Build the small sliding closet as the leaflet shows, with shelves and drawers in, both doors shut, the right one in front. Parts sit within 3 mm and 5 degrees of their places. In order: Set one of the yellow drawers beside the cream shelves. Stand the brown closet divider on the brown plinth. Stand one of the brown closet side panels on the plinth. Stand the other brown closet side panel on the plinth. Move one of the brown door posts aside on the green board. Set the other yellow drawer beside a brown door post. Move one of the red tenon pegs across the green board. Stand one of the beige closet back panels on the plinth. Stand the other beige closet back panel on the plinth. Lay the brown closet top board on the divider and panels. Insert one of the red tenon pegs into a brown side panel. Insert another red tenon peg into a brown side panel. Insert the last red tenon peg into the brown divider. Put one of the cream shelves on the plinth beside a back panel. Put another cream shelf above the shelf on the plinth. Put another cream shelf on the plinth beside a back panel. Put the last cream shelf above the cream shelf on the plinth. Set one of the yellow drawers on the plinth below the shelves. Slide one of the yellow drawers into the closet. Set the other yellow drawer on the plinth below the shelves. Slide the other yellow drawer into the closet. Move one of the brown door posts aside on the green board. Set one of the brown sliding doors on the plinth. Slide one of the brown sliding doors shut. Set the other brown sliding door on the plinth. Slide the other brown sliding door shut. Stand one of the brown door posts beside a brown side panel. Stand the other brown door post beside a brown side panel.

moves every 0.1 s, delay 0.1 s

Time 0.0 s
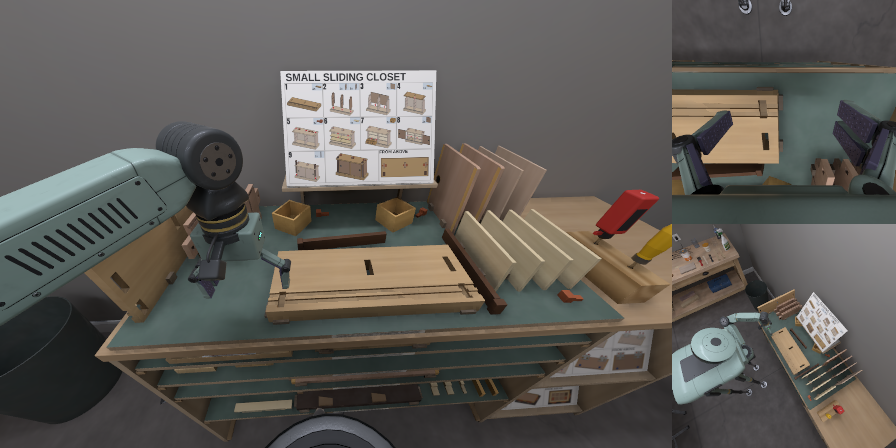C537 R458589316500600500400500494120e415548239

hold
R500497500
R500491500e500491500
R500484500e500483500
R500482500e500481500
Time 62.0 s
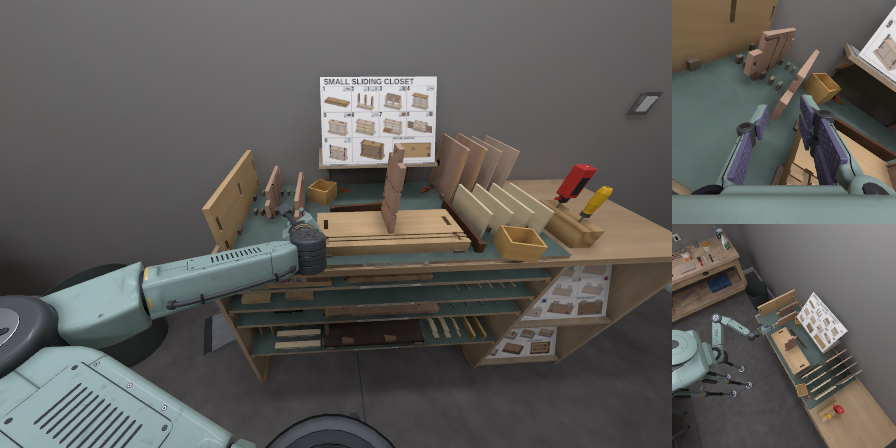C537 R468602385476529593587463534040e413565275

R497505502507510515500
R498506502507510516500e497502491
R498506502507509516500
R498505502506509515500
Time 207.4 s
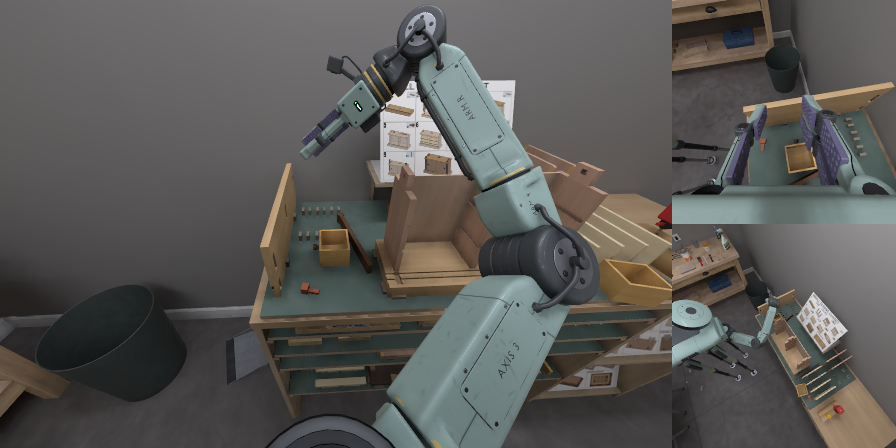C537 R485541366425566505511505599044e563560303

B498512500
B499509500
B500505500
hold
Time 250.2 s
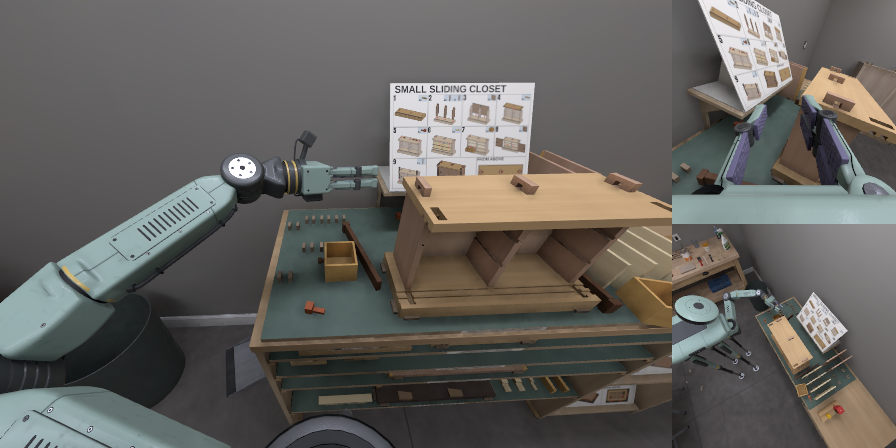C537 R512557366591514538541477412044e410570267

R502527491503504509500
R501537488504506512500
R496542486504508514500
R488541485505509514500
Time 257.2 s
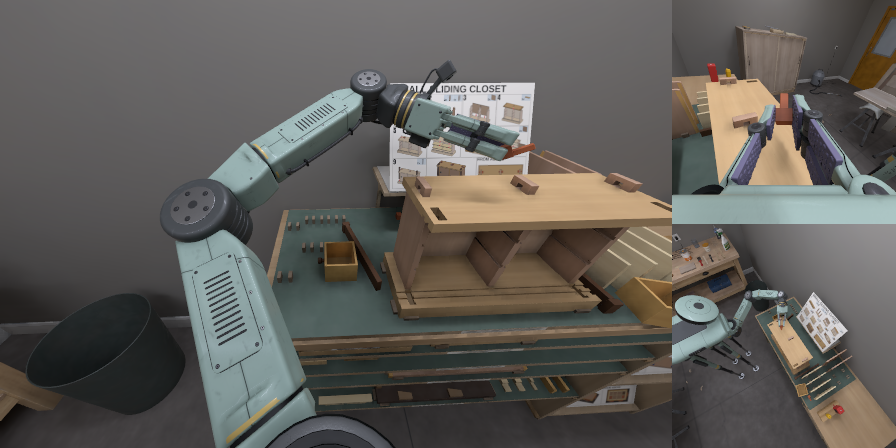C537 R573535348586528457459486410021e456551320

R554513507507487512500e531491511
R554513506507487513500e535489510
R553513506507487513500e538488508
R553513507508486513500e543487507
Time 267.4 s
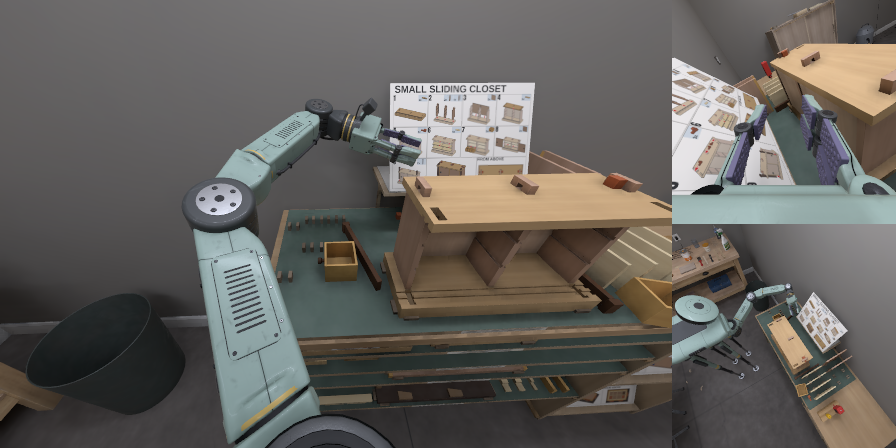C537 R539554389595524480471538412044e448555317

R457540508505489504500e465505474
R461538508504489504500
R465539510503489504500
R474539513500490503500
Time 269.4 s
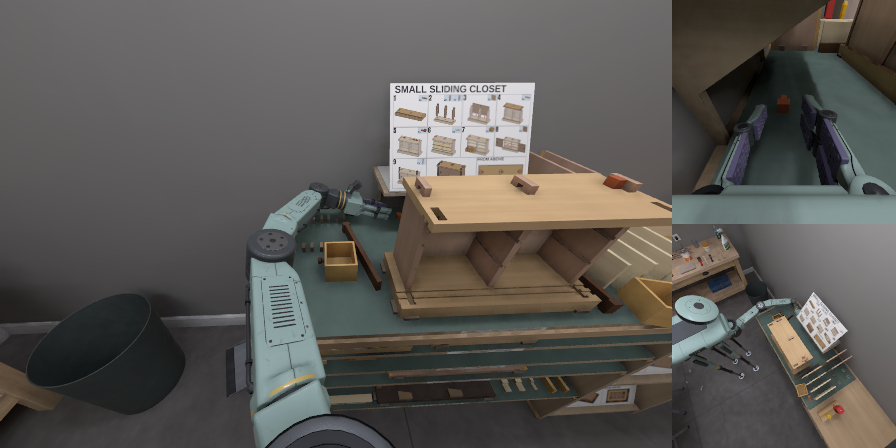C537 R540617423596527506507500400044e464586331

hold
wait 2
R507501501
R515503501
R523506502e514500505
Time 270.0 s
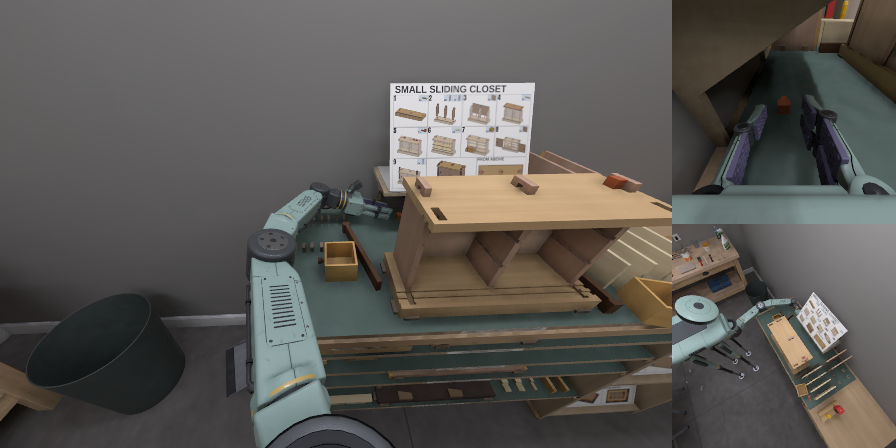C537 R544618423596527506507500400044e465587332

R527507502
R524507502
R518506501
R510503501500500500500
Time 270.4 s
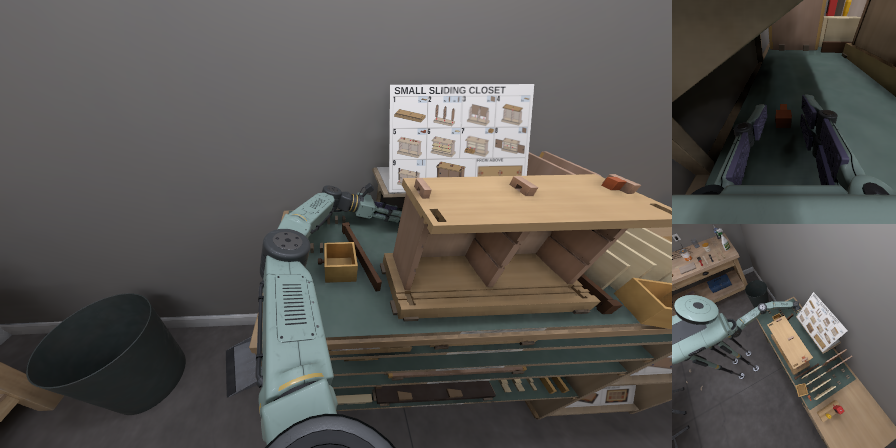C537 R553621424596527506506500400044e471589334

R507501500
hold
hold
R500500500500500500460
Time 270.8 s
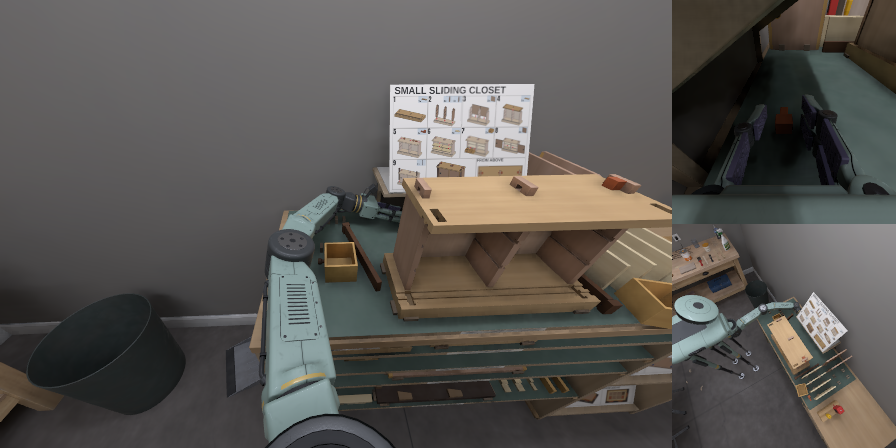C537 R554621424596528506506500400044e473589334

R500500500500500500460
R500500500500500500460
R500500500500500500462
hold
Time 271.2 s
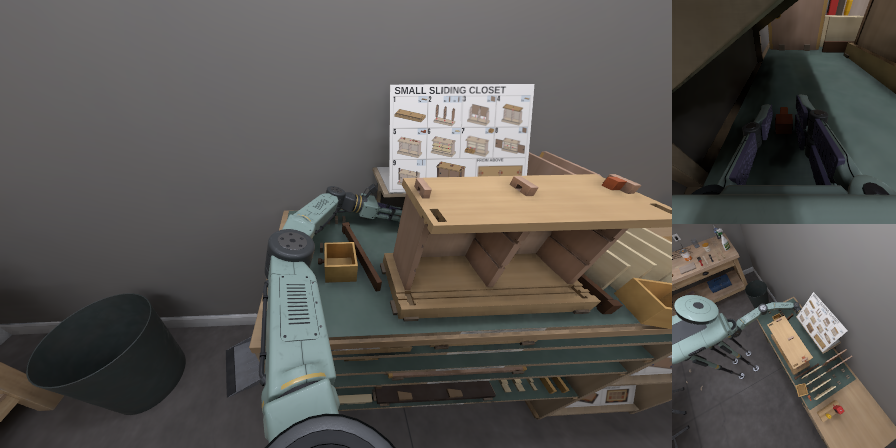C537 R554621424596527506506500400022e473589334

hold
hold
hold
hold
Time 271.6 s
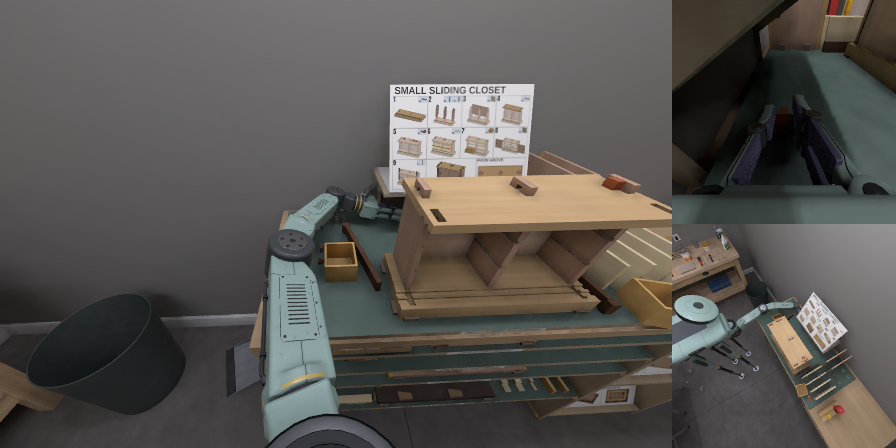C537 R554621424596528506506500400021e473589334

hold
R491496499
R480492498
R465486495500499500500
R456483491499498500500
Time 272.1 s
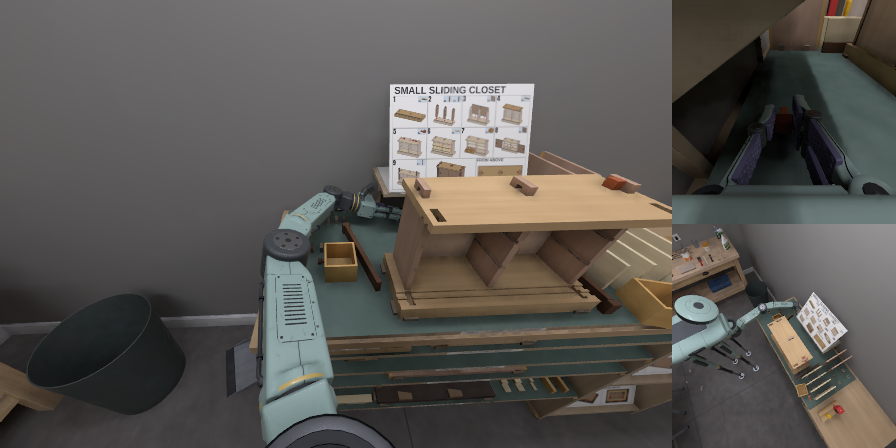C537 R546618423596528507507500400021e466587332

R450481490498497500500e459481481
R450481489498497500500
R450481489498497501500
R450480490498497501500
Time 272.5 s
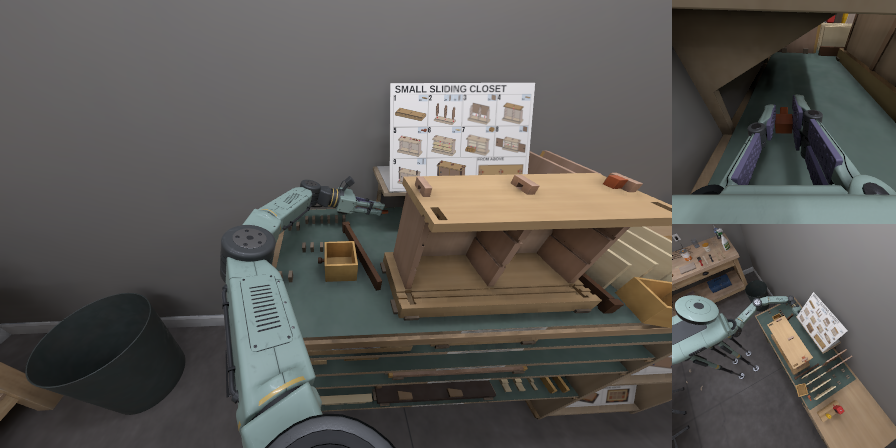C537 R525609418595528511512498401021e449578324

R449480490498497500500
R451481490499498500500e478486482
R450481489499497500500
R451480489498497500500
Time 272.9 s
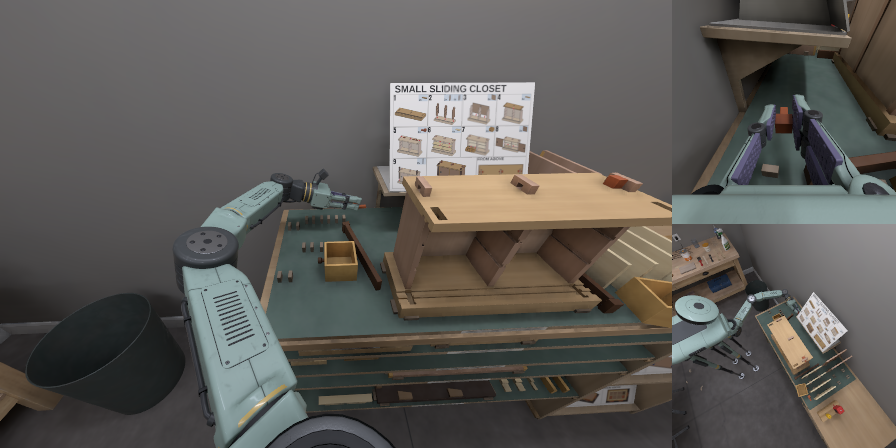C537 R504601414594529515517496402021e438573315

R449480489498497501500
R451481490498498501500
R453482490499497500500e488490487
R456483491499497500500
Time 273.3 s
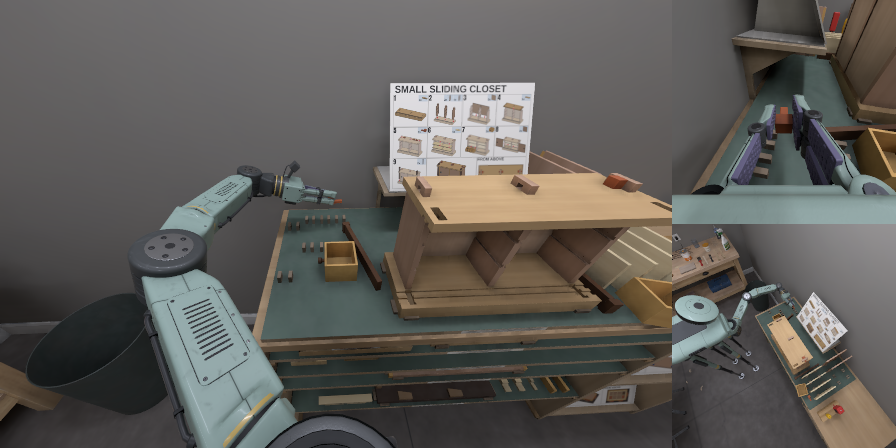C537 R483593409593530519522493403021e432569308

R467487493499498500500
R481493496
R491497499
hold
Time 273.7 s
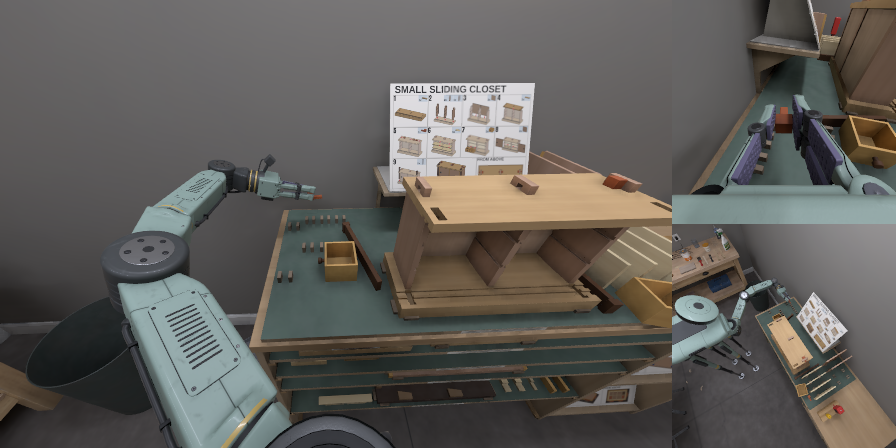C537 R473589407593530520524492403021e430567305

hold
hold
B499500500
B498497500
B495491500
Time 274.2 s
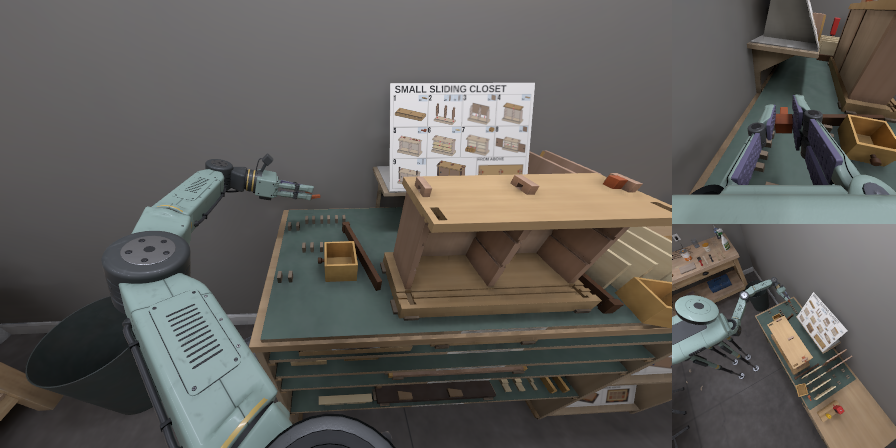C537 R473589407593530520523492403021e430567306

B492484500
B489478500
R501499499 B487473500
B484469500
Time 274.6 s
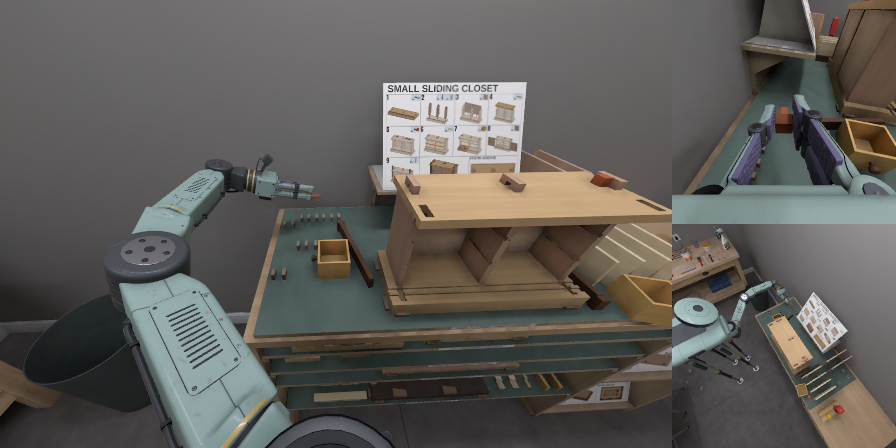C537 R473589407593530520523492403021e430567306

B482464500
B480461500
B479459500
B478458500
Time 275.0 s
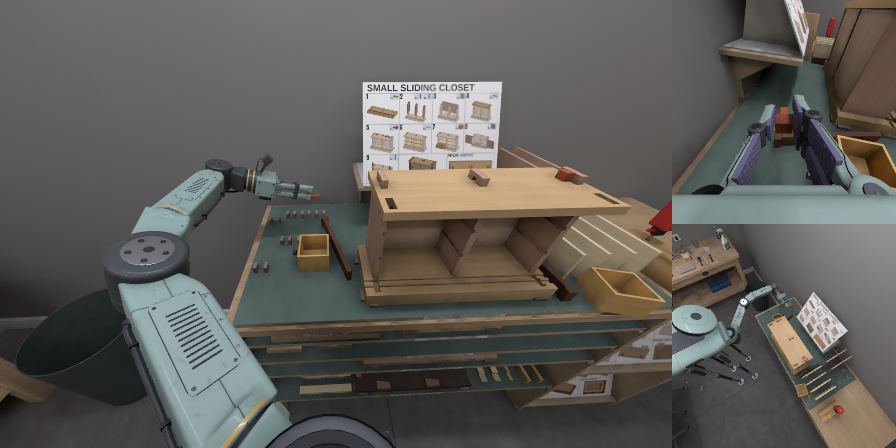C537 R473589407593530520523492403021e430567305

B479458500
B479458500
B480460500
B481463500
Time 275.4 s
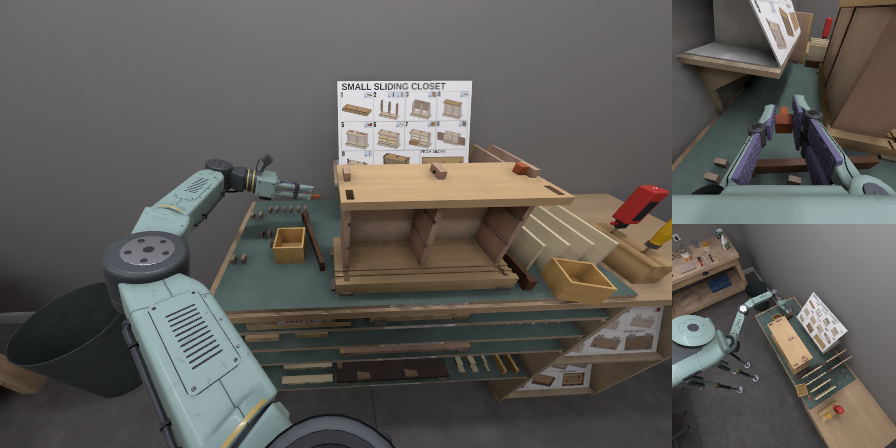C537 R473589407593530520524492403021e432567305

B483467500
B486471500
B488477500
B491483500
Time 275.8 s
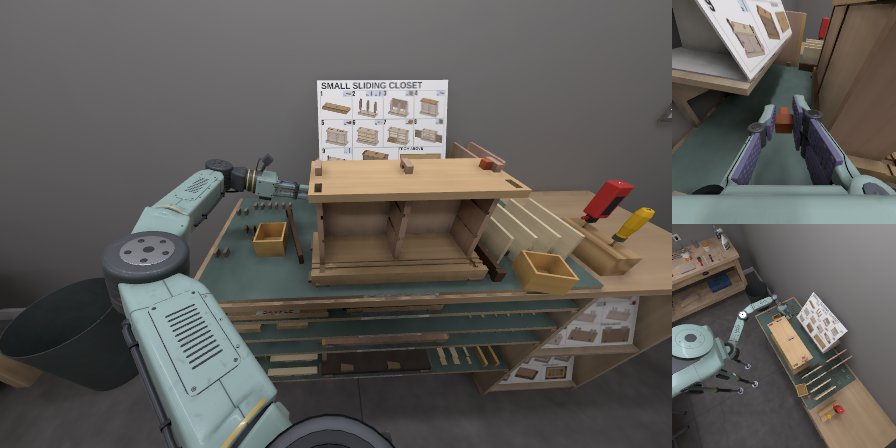C537 R473589407593530520524492403021e430567305

B494488500
hold
hold
hold
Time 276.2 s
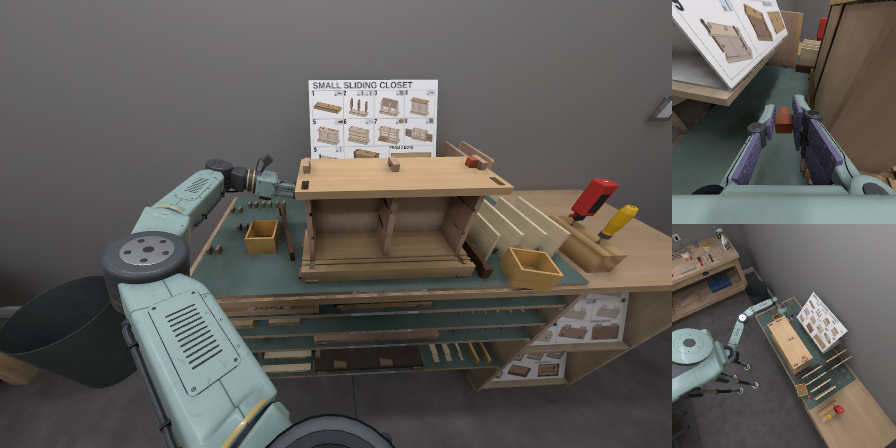C537 R473589407593530520524492403021e430567305

hold
hold
hold
hold
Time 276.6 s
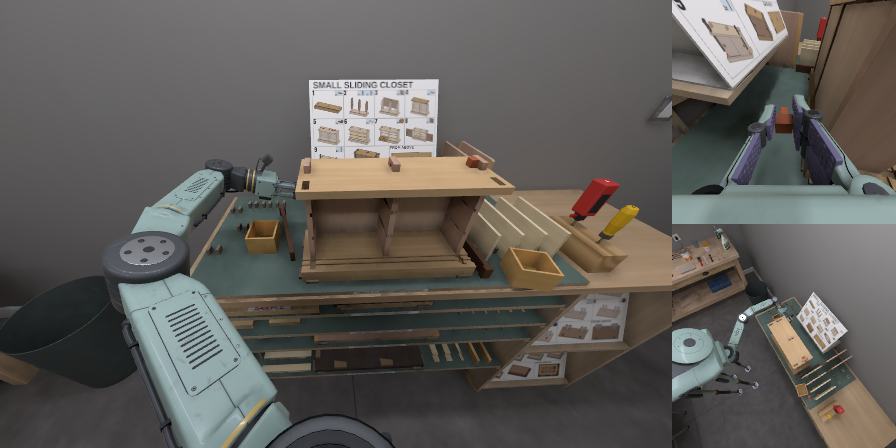C537 R473589407593530520523492403021e430567305

R494500497501499498500
R487500494501497496500
R476500488502494492500
R469499482504492489500
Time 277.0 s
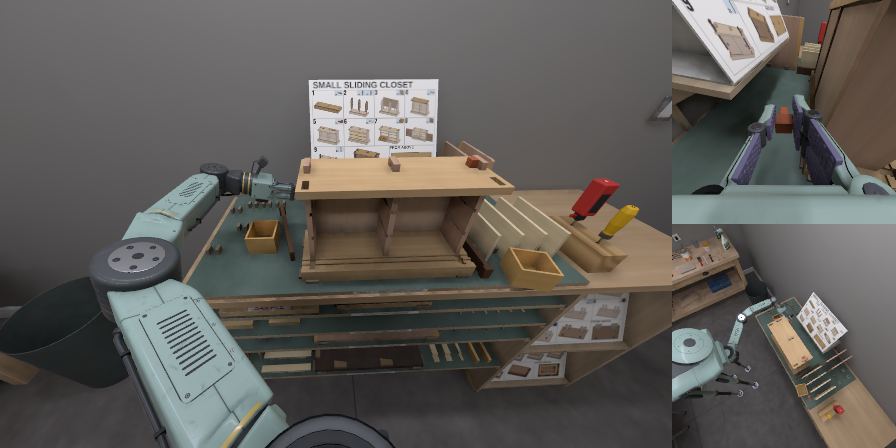C537 R468589405594525525527492404021e425569300

R467497472505493487500
R472495464506495487500e471515453
R481495458506497489500e475512450
R488497454505498491500e479509448
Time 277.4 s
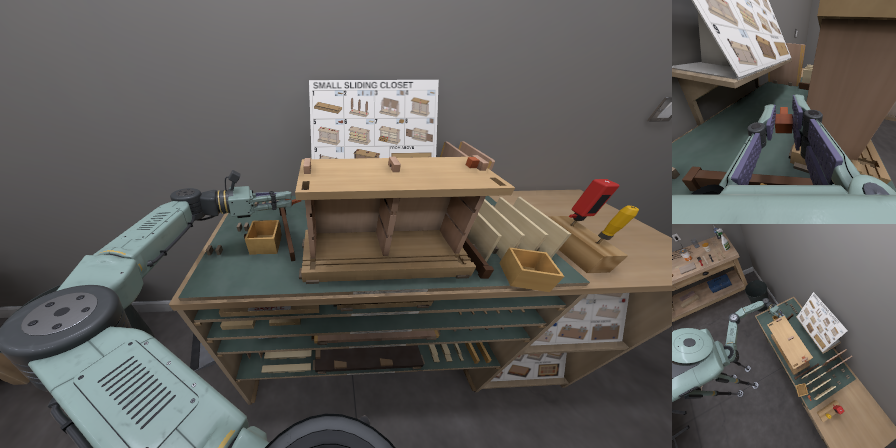C537 R456588388594504535535495407021e413575280

R493508455503497496500
R496519458501496502500
R499529462498495507500
R500536464496493511500e495489455
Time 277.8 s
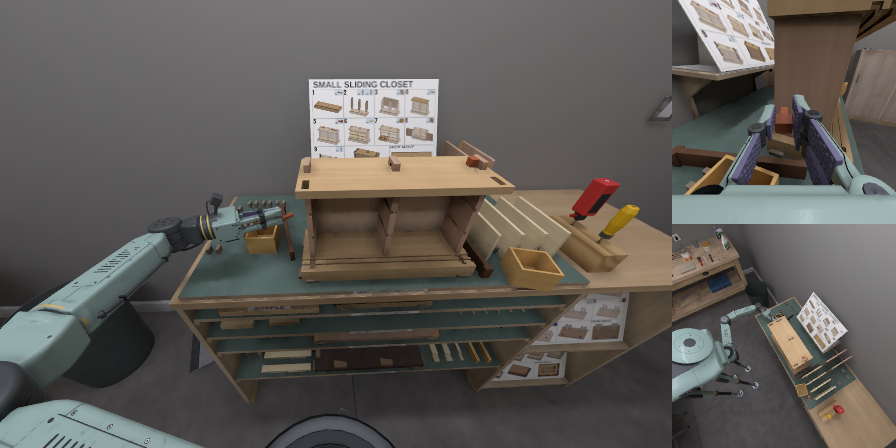C537 R455594373591505541541497409021e407577259

R501541464495492512500e499482455
R500540465496493512500
R500537471496494511500
R500531478497495508500
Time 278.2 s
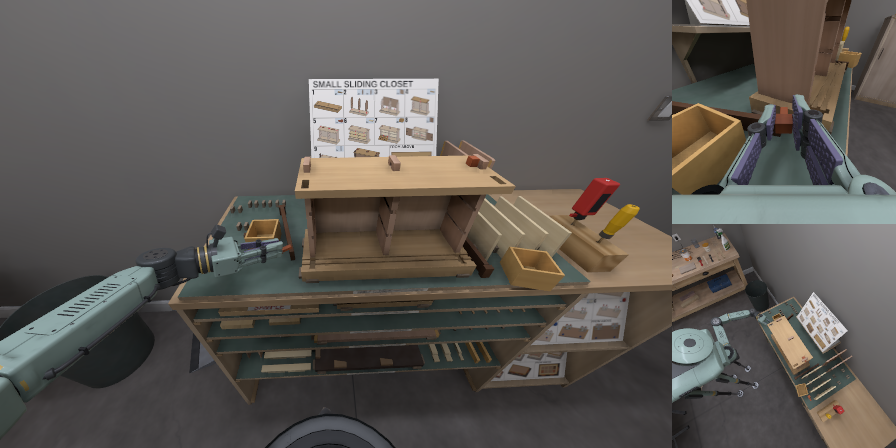C537 R455610359583523550552500414021e407571241

R500524486498497505500
R500518494
R500511499499500501500
R500507500
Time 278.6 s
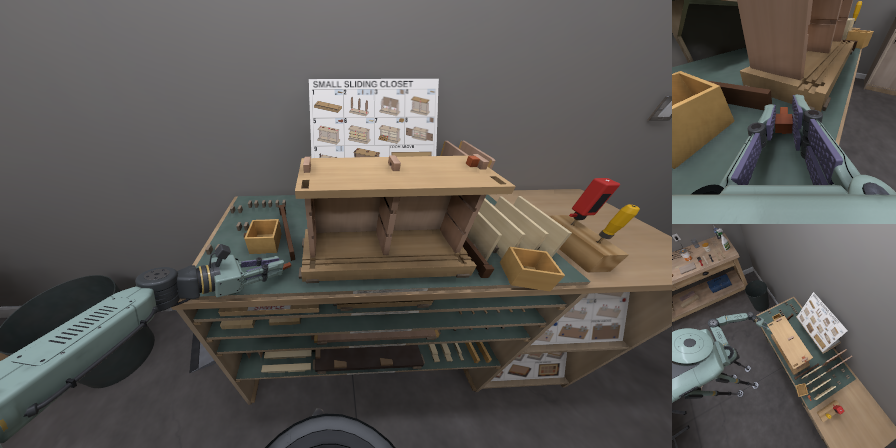C537 R455619355581527552554500416021e407573237

hold
hold
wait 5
R500500501
hold
